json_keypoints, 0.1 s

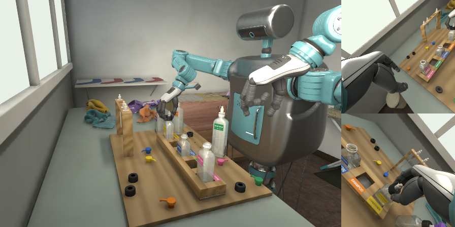R 441 -155 153, 0 0 -100, 98 18 0, 23, tips 12 28 124, 24 67 125, 6 64 125. L 386 347 312, -6 -20 -98, -95 30 0, 25, tips 15 -19 124, 15 -74 125, 7 -44 74. Base. Camera 749 745 447, -32 -90 -28, -94 33 2
{"right": {"points": [440.3, -155.3, 272.9, 419.6, -159.3, 152.8, 461.9, -151.3, 153.0], "thumb": [12.4, 27.7, 123.6], "index": [24.5, 67.3, 125.2], "middle": [6.0, 64.3, 124.7]}, "left": {"points": [393.4, 370.4, 429.6, 364.6, 353.7, 312.1, 407.8, 339.9, 312.2], "thumb": [14.8, -18.7, 124.1], "index": [14.9, -74.5, 125.2], "middle": [6.6, -43.7, 74.1]}, "base": [0.0, 0.0, 0.000]}

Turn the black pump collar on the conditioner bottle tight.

{"right": {"points": [441.3, -155.3, 272.9, 427.9, -157.5, 152.8, 455.7, -153.1, 152.9], "thumb": [19.3, 54.9, 113.7], "index": [21.9, 52.1, 120.4], "middle": [5.4, 50.9, 118.6]}, "left": {"points": [393.5, 370.5, 429.5, 364.8, 353.7, 312.0, 407.8, 340.0, 312.1], "thumb": [14.6, -18.5, 124.1], "index": [14.8, -74.3, 124.9], "middle": [6.6, -43.9, 73.6]}, "base": [0.0, 0.1, 0.000]}
